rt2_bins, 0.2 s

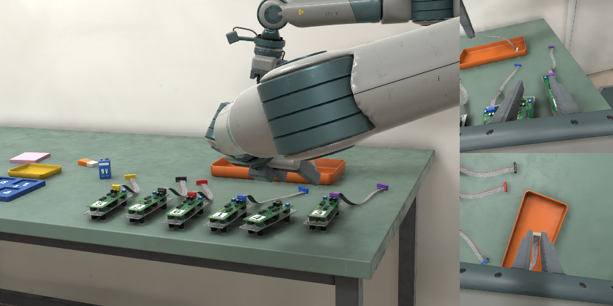R 854 -148 112, 16 5 -99, 36 -93 1, 17. L 616 110 90, 4 -86 -51, -100 -4 0, 54. Camera 43 1191 446, 54 -81 -24, -84 -54 -4

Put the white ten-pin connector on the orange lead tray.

0 141 130 102 130 113 127 255 112 110 120 127 127 142 147
